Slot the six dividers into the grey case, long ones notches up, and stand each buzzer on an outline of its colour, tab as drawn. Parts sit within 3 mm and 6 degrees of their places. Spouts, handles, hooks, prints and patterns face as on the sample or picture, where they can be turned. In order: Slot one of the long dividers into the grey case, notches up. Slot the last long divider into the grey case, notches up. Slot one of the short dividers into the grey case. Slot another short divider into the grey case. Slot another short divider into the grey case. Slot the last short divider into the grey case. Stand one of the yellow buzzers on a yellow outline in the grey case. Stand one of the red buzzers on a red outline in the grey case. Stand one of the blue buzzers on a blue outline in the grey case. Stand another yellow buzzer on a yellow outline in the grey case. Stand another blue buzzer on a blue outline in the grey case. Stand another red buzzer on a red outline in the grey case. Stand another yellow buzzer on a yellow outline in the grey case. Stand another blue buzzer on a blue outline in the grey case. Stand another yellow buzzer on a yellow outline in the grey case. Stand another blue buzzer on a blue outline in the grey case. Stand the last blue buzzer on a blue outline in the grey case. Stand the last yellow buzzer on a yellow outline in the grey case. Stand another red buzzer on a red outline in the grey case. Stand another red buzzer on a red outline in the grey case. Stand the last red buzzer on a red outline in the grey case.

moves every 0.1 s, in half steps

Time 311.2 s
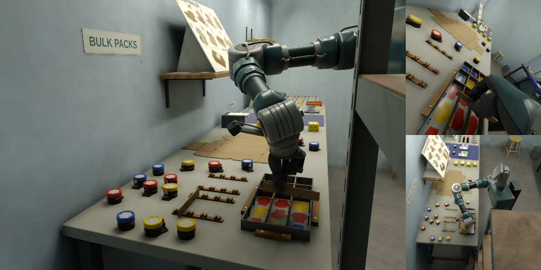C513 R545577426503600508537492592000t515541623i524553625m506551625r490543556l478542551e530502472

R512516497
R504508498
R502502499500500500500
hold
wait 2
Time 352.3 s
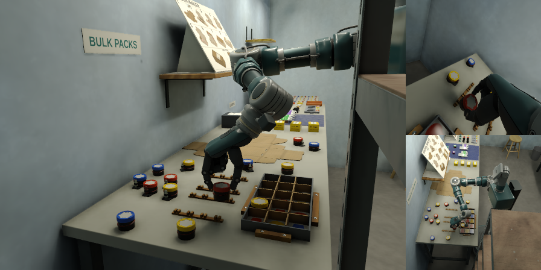C513 R508570415498600504400497509023t515520625i515571626m506545563r490543556l478542550e534503492

R609506455
R585512466502502499500
R554516478502502499500
R526514488
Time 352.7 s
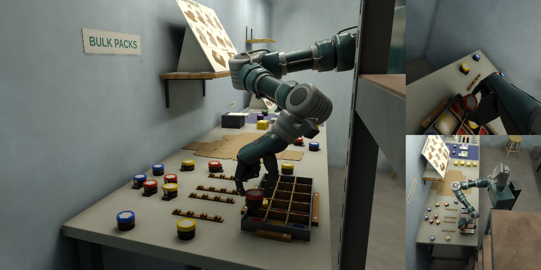C513 R527572408498600505401497511023t515520625i515571626m506545563r490543556l478542550e532508482

R508510494t500510498e501512497
Re503512501
hold
hold
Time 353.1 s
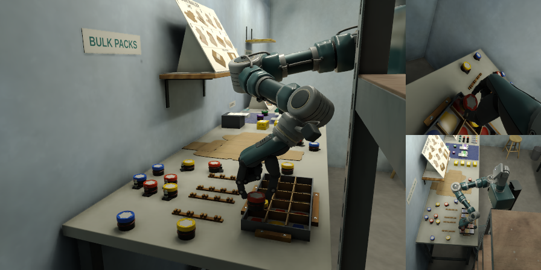C513 R527573408498600505401498512023t514520625i515571626m506545563r490543556l478542550e532510482

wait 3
R499500498
hold
hold
R502500499
hold
R501506497
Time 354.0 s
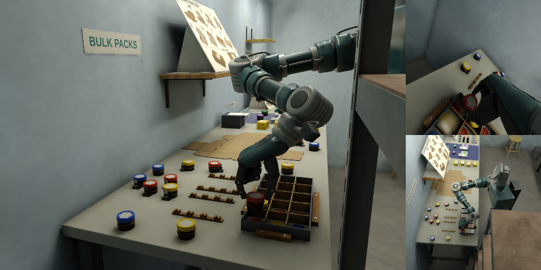C513 R527573408498600505401498512023t514520625i515571626m506545563r490543556l478542550e532510482

R502516495
R502526495500502500500
R501530497
R501528497
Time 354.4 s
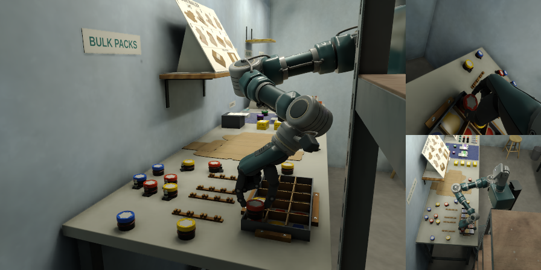C513 R526579408499600505401498512023t514520625i515571626m506545563r490543556l478542550e533512481

R501524497
R503520497
R501514497
R502508499
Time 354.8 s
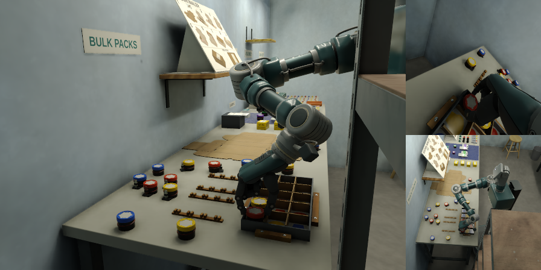C513 R526582407498600505401498512023t514520625i515571626m506545563r490543556l478542550e533515480

R502504499
hold
hold
R502500499500498500500t500508499i501493499
Rt500503500i500498500
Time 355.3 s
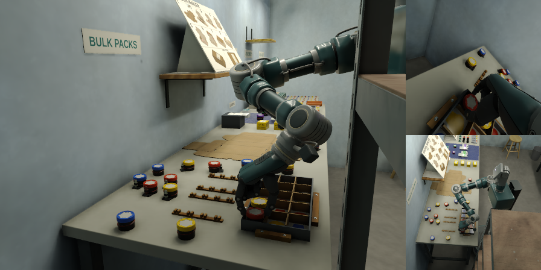C513 R526583407498600505401498512023t514520625i515571626m506545563r490543556l478542550e533515480

Rt500499500i500501500
R502500499500502500500t500499500i500501500
Rt500498500i500502500
R501498497500498500500t500498500i500502500
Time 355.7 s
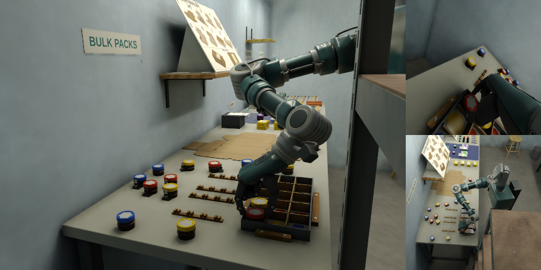C513 R526583408499600504401498512026t514518625i515573626m506545563r490543556l478542550e533515481

R501490497500498500500t500495500i500506500m500500502r500499501l500499501
R499480498500502500500t500497500m500499505r500499502l500499503
R490464498500502500500t501498500m500498507r500498506l500498506
R473452499i501501500m500499508r500499504
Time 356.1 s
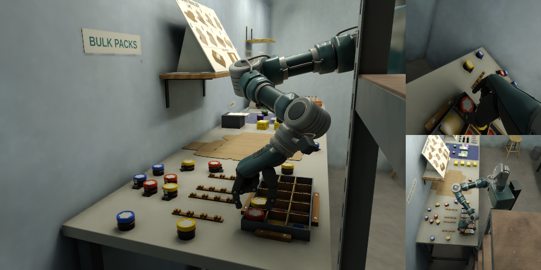C513 R525577407499600504401498512031t514515625i515579626m506543569r490541560l478540555e533512481

R439458501500498500500m500500506r500499507l500499503
R409472504498496501500r500499505l501500502
R386488505498496501500m500500502e502482523
R376496503498496501500l501500502e502494514
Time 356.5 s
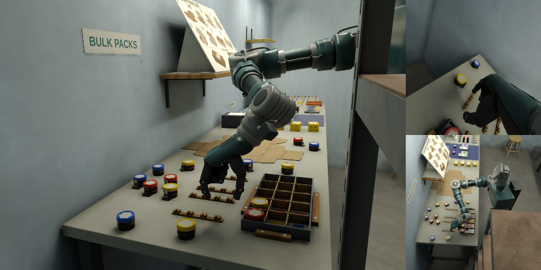C513 R508572408499600504401498510032t515515625i515579626m506544573r490540565l479539557e532506485

R375500504498496501500l500500502
R375500504496496502500
R372500503496494502500
R374500502496494502500
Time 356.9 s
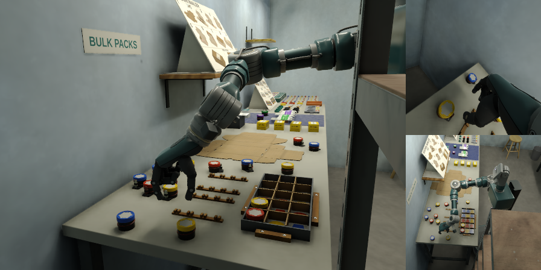C513 R478572409499600501400499506031t515515625i515579626m506543574r490540566l478539559e532505484

R376500503496496502500
R384504502496496502500
R407514503
R437522502499498503500
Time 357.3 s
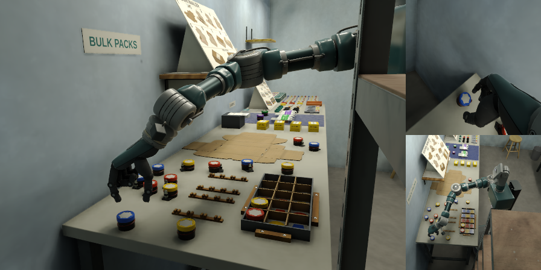C513 R455574410499600499400499504031t515515625i515579626m506543574r490540566l478539559e531506475

R469522499
R490516498
hold
hold
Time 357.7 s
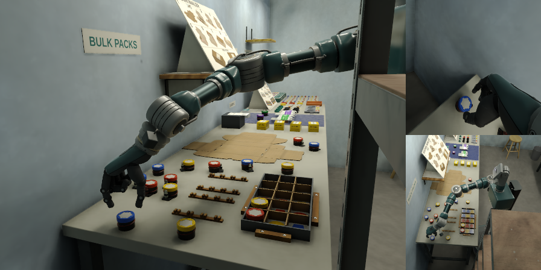C513 R452577410498600499400498504031t515515625i515579626m506543574r490540566l478539559e531509472

hold
hold
R502508499
R502516499
R501522497
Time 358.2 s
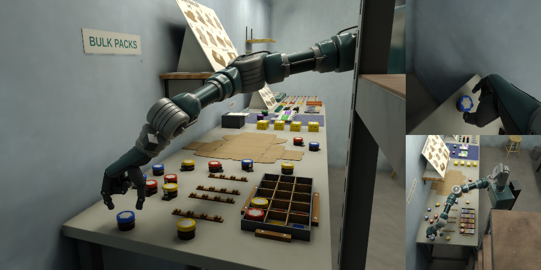C513 R452579410498600499400498504031t515515625i515579626m506543574r490540566l478539559e531510472

R501520497
R503518497e501520488
R504516498e503524492
R502512499e503524492
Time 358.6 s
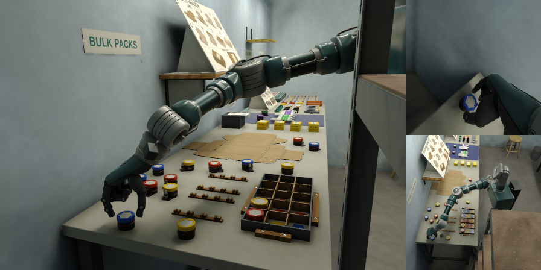C513 R452582409498600499400498504031t515515625i515579626m506543574r490540566l478539559e532513470

R501508502t500503500i499496500e505520498
Rt500505500i499494500
Rt500506500
Rt500505500i500493500
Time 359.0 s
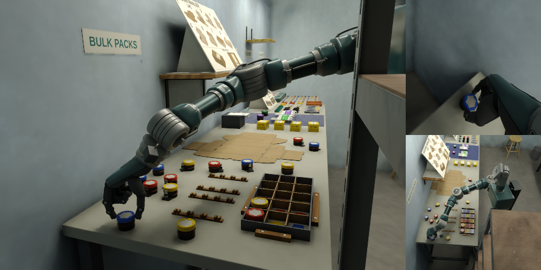C513 R452584410498600499400498504025t515519625i515574626m506543574r490540566l478539559e532516470

Rt500505500i500493500
Rt500502499i501496499
Rt500508498i501491498m500500499r500500499l501500499
R504498498t501514497i502487497m500500497r500500497l501500497
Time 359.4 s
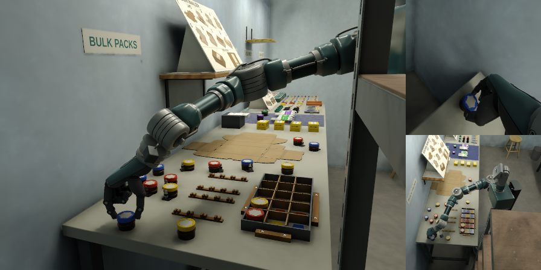C513 R452584410498600499400498504023t515519625i515572626m506543574r490540566l479539559e532516470

R504490498
R502478499m500500497r500500497
R504456498t501512498m500500497r500500497l500500498
R510440498t501511498i501489498m500500497l500500498
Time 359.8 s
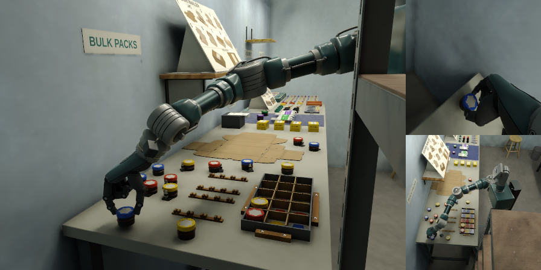C513 R452579410498600499400498504022t515521624i515571626m506543570r490540562l479539556e532513472

R535440495500504500500m500500497r500500497l500501498
R564456491500512500500m500500497r500500497l501501498
R595476488500518500500t501510498m500500497l500501498
R619490486502522499500
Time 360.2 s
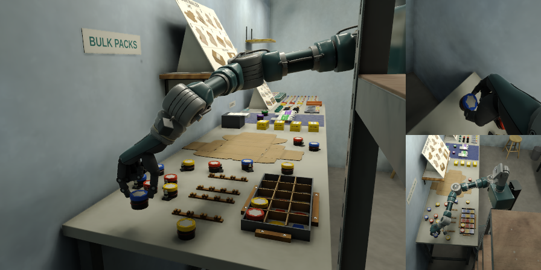C513 R464570408498600499401498511022t515521624i515571626m506543566r490540559l479540553e531508478

R631498485502522499500m500501497r500501498l500501498
R635500483502524499500i501490498e503512507
R635502483499524498500e503520497
R635502483501524497500m500501499r499501499l500501499e502522484
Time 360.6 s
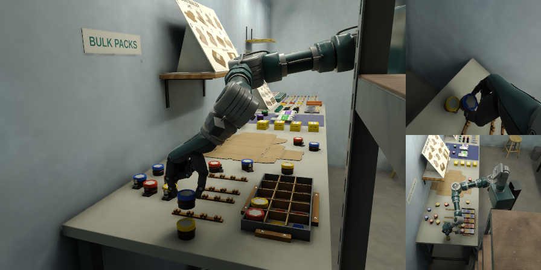C513 R492570406497600499404497527023t515520624i515571626m506544563r490541557l479541551e532510481

R635500483501524497500e497504469
R636500480502524499500e492484453
R634500481502524499500r500502499e491472441
R633502484501524497500e502522442
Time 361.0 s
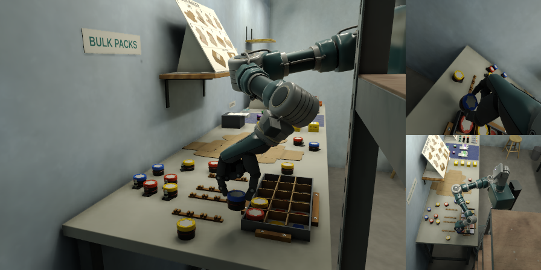C513 R519570403497600500410497543023t515520624i515571626m506545563r490542556l478542551e531508472

R633502484501524497500e506532436
R627504484501522497500e502496422
R602508487502518499500e500470423
R573514491502514499500e504482441
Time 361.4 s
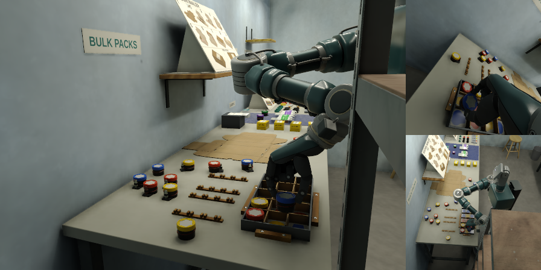C513 R544571401497600501418497556023t515520624i515571626m506545563r490543556l478542551e531508458

R541514494e505498467
R518512496e502500486
Re501502497
hold
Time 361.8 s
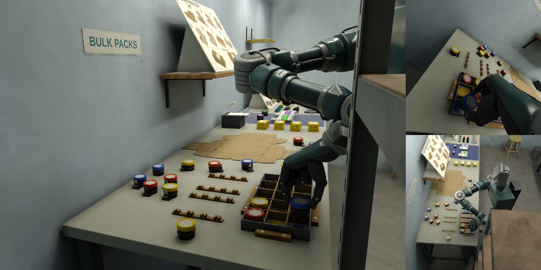C513 R549573400498600501419498559023t515520624i515571626m506545563r490543556l478542551e532508453

hold
hold
R502512499
R500524500e504526505
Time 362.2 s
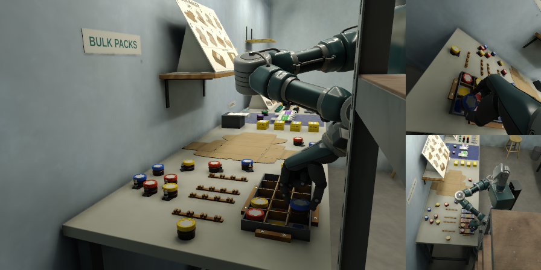C513 R549575400498600501419498559023t515520624i515571626m506545563r490543556l478542551e532509453

R500530500e505538511
R500528500e507538510
R502526499498498501500e506530508
R502524499e505524506
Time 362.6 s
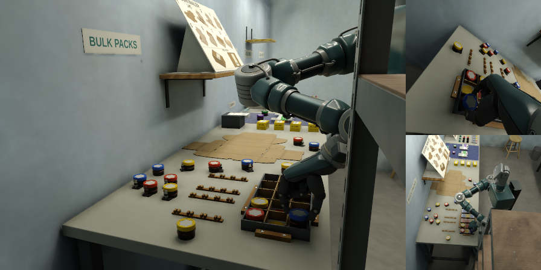C513 R549580400498600500419498558023t515520624i515571626m506545563r490543556l478542551e533516455

R503518501e504518505
R502512499e503512503
hold
R502502499
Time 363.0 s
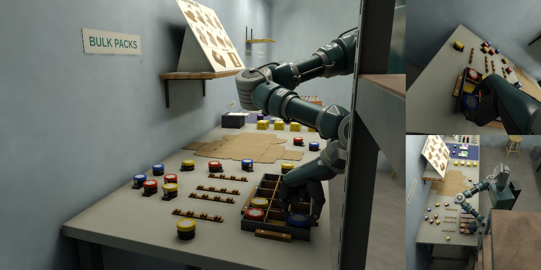C513 R549583400498600500419498558023t515520624i515571626m506545563r490543556l478542551e534519456

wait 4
Rt500505499i501495499
Rt500501500i500499500
Rt500499500i500501500
Rt500498500i500502500
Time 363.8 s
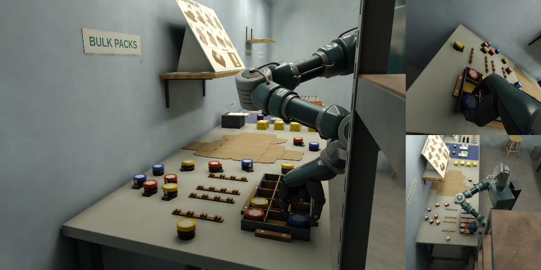C513 R549583400498600500419498558025t515519624i515572626m506545563r490543556l478542551e534519456

Rt500498500i500502500
R502498499t500497500i500503500
R502492499t500496500i500505500m500499504r500498504l500498503
R500482500t500498500m500498507r500499503l500499503e495480498
